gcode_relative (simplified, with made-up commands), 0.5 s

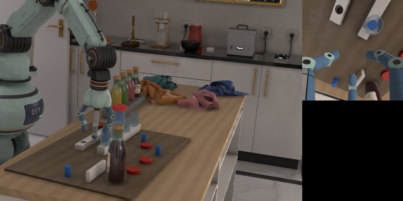R 498 -299 115, -8 4 -100, 99 -13 -8, 61, tips 0 -38 146, 33 19 146, -33 19 147. Base. Camera 1070 -1643 604, -26 93 -25, 96 29 6

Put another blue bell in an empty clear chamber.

G91 G1 X-11.5 Y-109.3 Z-30.4 A-1.4 B-3.0 C0.1 S60.9
